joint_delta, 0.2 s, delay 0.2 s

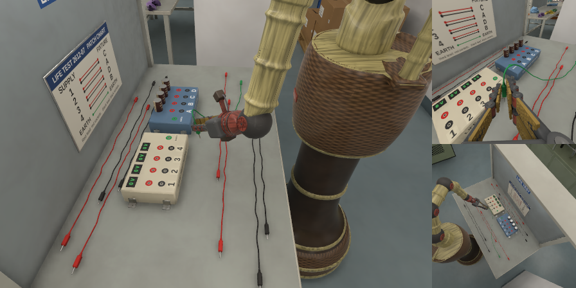R joints -46 34 51 81 -80 57 -13, 537 192 174, 58 -59 -56, -73 -68 -4, 11. Torso joints 414. Base. Camera 435 872 730, 5 -73 -68, -100 -7 0

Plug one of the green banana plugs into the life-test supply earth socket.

R524527555483306617574489 B500500500
